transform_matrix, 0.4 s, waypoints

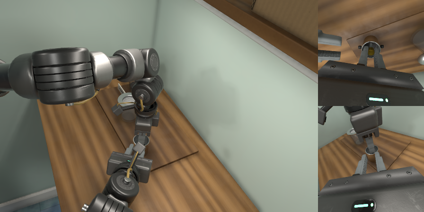R 533 260 113, 3 93 -37, 100 -4 0, 24. L 536 336 82, 0 0 -100, -9 100 0, 18. Camera 587 -217 710, -2 76 -65, 98 13 13
right matrix: 0.015 0.999 0.033 0.533 0.365 -0.036 0.930 0.260 0.931 -0.002 -0.365 0.113; gripper: 0.024
left matrix: -0.996 -0.095 -0.001 0.536 -0.095 0.996 0.003 0.336 0.001 0.003 -1.000 0.082; gripper: 0.018

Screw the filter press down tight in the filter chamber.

right matrix: 0.015 0.999 0.033 0.533 0.365 -0.036 0.930 0.260 0.931 -0.002 -0.366 0.113
left matrix: -0.995 -0.096 -0.002 0.537 -0.096 0.995 0.002 0.336 0.002 0.003 -1.000 0.082; gripper: 0.033
